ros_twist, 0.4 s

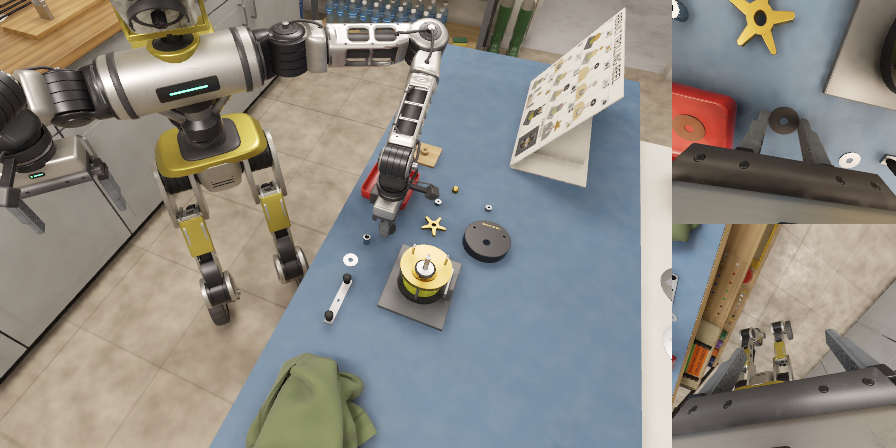R 344 -211 309, 0 0 -100, 0 -100 0, 110. L 351 340 12, 0 0 -100, 70 -71 0, 41. Base. Camera 862 25 793, -57 21 -79, 36 93 -2

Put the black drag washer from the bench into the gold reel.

right_twist: {linear: {x: 0.000, y: 0.000, z: 0.000}, angular: {x: 0.00, y: 0.00, z: 0.00}}
right_gripper: {position: 0.110}
left_twist: {linear: {x: 0.001, y: -0.001, z: 0.047}, angular: {x: 0.00, y: 0.00, z: 0.00}}
left_gripper: {position: 0.037}
cmd_vel: {linear: {x: 0.000, y: 0.000}, angular: {z: 0.000}}
